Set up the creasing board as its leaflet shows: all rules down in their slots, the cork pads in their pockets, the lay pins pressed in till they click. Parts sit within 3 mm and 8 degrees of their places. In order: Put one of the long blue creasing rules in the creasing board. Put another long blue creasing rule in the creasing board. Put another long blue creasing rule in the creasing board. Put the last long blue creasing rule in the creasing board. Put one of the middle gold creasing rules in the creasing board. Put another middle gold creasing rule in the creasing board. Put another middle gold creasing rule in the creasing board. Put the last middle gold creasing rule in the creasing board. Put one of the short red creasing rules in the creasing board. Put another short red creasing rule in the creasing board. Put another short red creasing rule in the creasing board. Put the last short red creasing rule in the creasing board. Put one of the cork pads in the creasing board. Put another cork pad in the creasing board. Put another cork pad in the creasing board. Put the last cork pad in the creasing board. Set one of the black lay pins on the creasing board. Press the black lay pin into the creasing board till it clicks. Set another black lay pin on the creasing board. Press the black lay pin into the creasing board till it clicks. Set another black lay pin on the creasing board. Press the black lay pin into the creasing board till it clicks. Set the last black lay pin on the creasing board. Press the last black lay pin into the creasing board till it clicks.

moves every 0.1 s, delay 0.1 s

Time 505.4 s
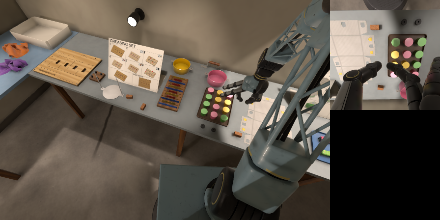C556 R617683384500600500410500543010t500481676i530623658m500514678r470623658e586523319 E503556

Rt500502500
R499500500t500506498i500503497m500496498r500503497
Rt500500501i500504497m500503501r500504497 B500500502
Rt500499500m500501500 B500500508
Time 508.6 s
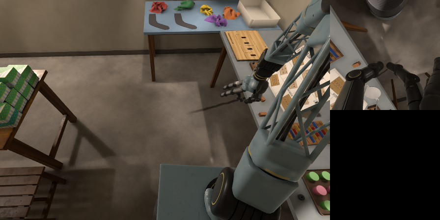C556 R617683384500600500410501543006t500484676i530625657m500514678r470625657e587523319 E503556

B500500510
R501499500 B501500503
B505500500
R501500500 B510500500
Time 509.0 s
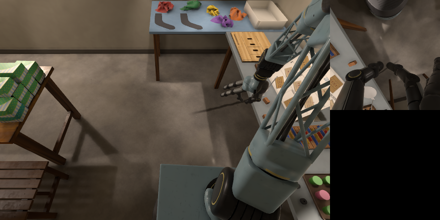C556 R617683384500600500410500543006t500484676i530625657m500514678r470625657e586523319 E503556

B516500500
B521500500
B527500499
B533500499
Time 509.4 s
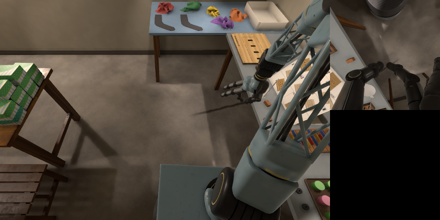C556 R617683384500600500410500543006t500484676i530625657m500514678r470625657e586523318 E503556

B538500500
B542500500
B547500500
B552500500
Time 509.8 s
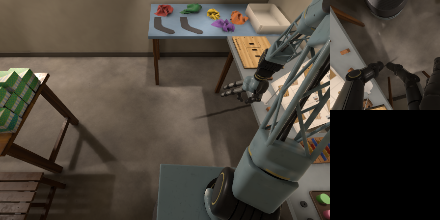C556 R617683384500600500410500543006t500484676i530625657m500514678r470625657e586523317 E503556

B556500500
B560500500
B564500500
B567500500
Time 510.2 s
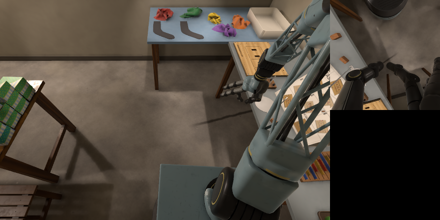C556 R617683384500600500410500543006t500484676i530625657m500514678r470625657e586523316 E503556

B570500500
B572500501
B575500501
B576500500
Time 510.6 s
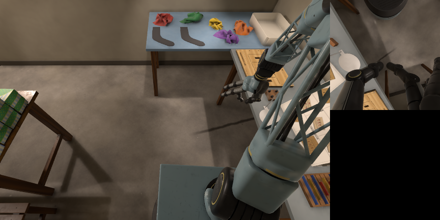C556 R617683384500600500410500543006t500484676i530625657m500514678r470625657e586523315 E503556

B578500500
B579500500
B579500500
B579500500
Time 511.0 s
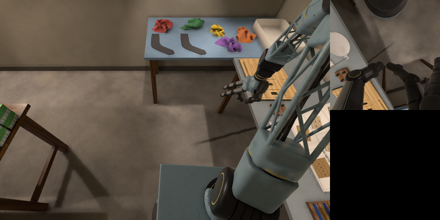C556 R617683384500600500410500543006t500484676i530625657m500514678r470625657e586523315 E503556

B579500500
B579500500
B578500500
B576500501
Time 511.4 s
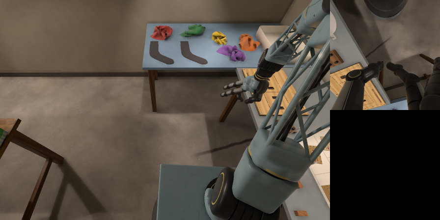C556 R617683384500600500410500543006t500484676i530625657m500514678r470625657e586523315 E503556

B574500501
B572500500
B569500500
B566500500
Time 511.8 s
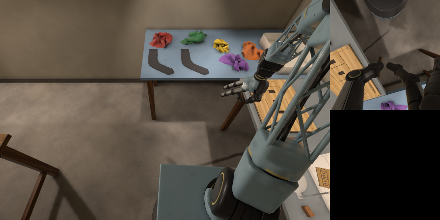C556 R617683384500600500410500543006t500484676i530625657m500514678r470625657e586523315 E503556

B563500500
B559500500
B555500500
B551500500
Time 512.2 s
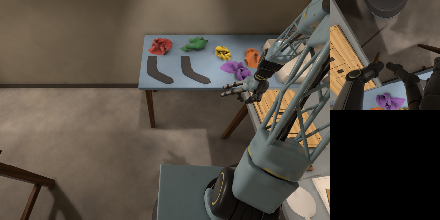C556 R617683383500600500410500543006t500484676i530625657m500514678r470625657e586523316 E503556

B546500500
B541500500
B536500500
B531500500
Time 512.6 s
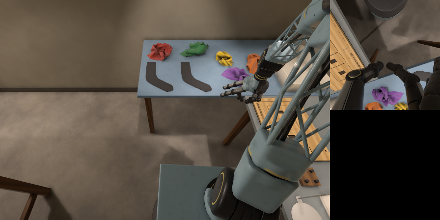C556 R617683384500600500410500543006t500484676i530625657m500514678r470625657e586523317 E503556

B526500500
B521500500
B515500500
B509500500
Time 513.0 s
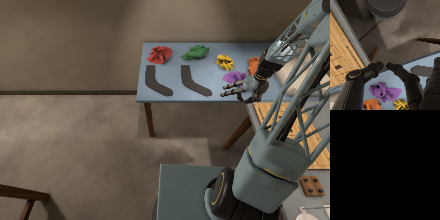C556 R617683383500600500410500543006t500484676i530625657m500514678r470625657e586523318 E503556

hold
B501500496
B500500489
B500500480
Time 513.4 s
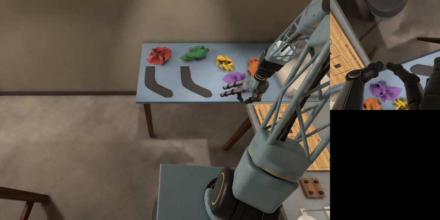C556 R617683384500600500410500543006t500484676i530625657m500514678r470625657e586523319 E503556

B499500472
R501500499 B499500464
B500500457
B500500450
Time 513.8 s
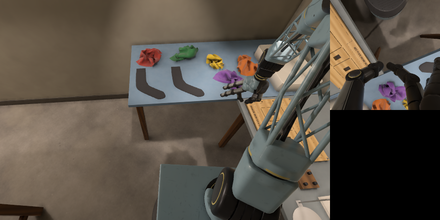C556 R617683383500600500410500543006t500484676i530625657m500514678r470625657e585523319 E503556

R501500500 B500500444
B500500438
B500500433
B500500428
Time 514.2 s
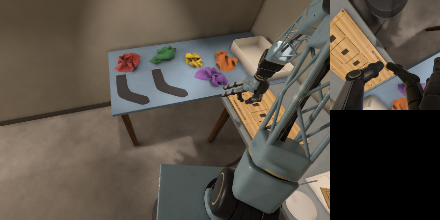C556 R617683383500600500410500543006t500484676i530625657m500514678r470625657e584523319 E503556

B500500424
B500500421
R501500500500501500500 B500500419
B500500417
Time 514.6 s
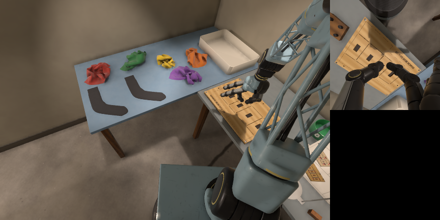C556 R617683383500600500410500543006t500484676i530625657m500514678r470625657e584523319 E503556

B500500416
B500500416
B500500417
B500500418
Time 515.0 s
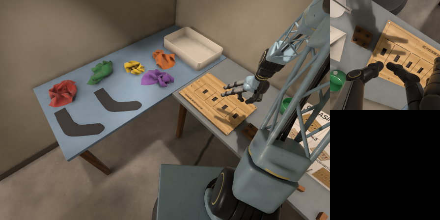C556 R618683383500600500410500544006t500484676i530625657m500514678r470625657e584523320 E503556

B500500421
B500500424
B500500429
B500500433
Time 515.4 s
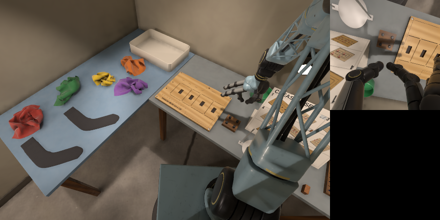C556 R618683383500600500410500544006t500484676i530625657m500514678r470625657e584523320 E503556

R499499500 B500500438
B500500444
R499500500 B500500451
B500500458
